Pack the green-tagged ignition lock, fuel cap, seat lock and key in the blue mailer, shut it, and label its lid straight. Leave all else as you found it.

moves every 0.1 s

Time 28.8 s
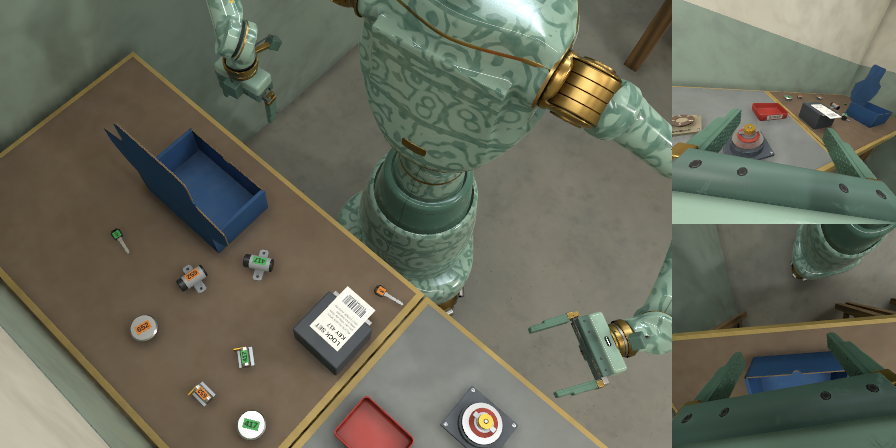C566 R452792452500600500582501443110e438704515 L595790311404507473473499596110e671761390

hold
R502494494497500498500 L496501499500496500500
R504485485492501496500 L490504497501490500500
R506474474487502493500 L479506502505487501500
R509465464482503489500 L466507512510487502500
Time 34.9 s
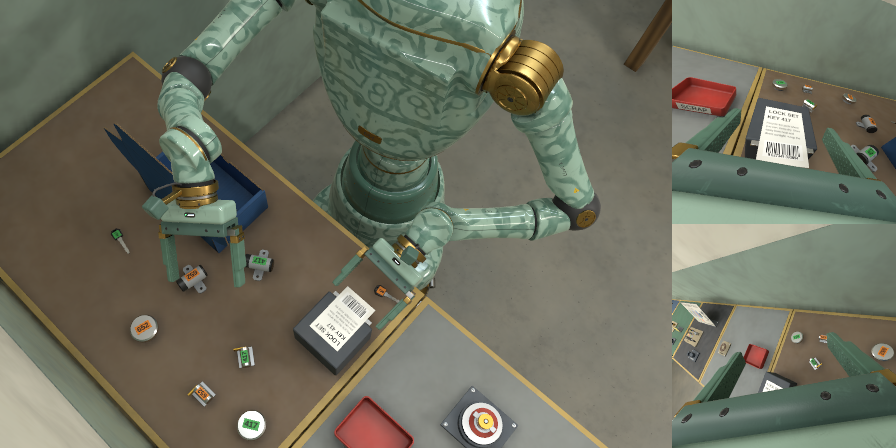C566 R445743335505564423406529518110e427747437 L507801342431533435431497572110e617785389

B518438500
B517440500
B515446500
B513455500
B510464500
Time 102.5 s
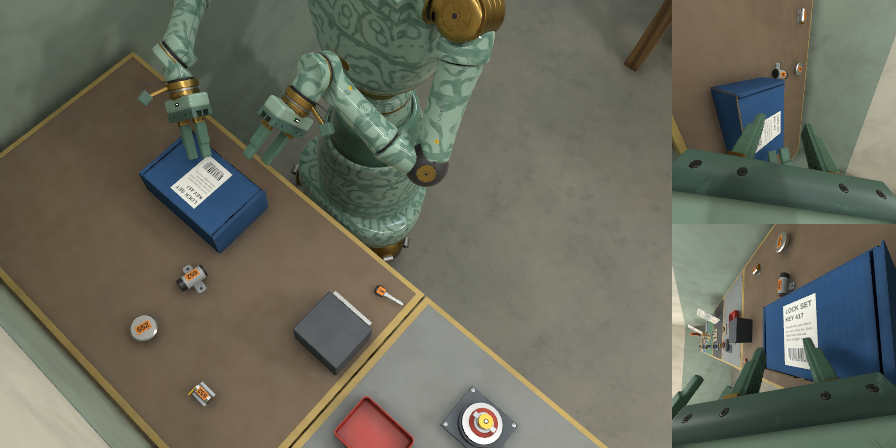C566 R427799423520556420435569533050e424781538 L459785414440553440450417476050e548789414

R473474515499514509500
R478480510500511507500
R485486507500508505500
R493493504
hold
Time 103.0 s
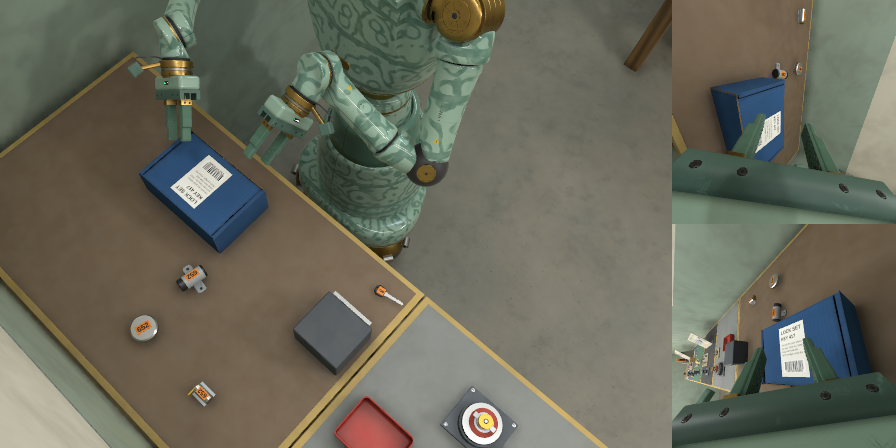C566 R417790428499557418435562543050e422779543 L459785414440553440450417476050e548789414

hold
hold
hold
hold
R501500500
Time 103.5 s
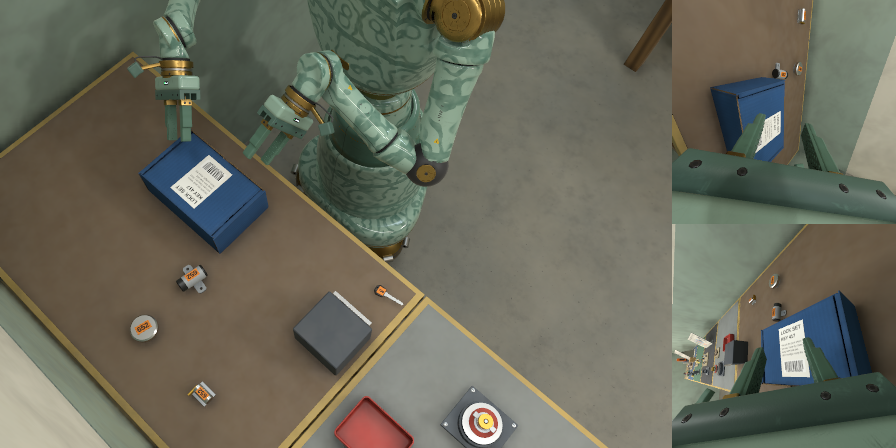C566 R417790428499557418435562543050e422779543 L459785414440553440450417476050e548789414

hold
hold
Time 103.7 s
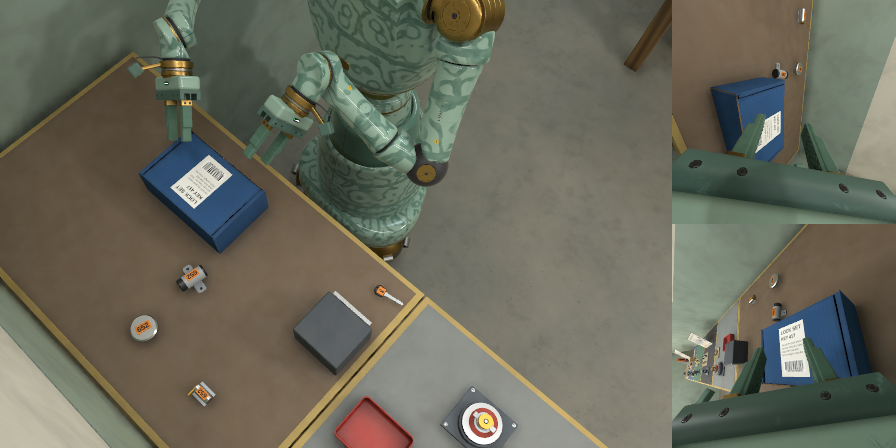C566 R417790428499557418435562543050e422779543 L459785414440553440450417476050e548789414

hold
hold
hold
hold
hold
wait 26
done
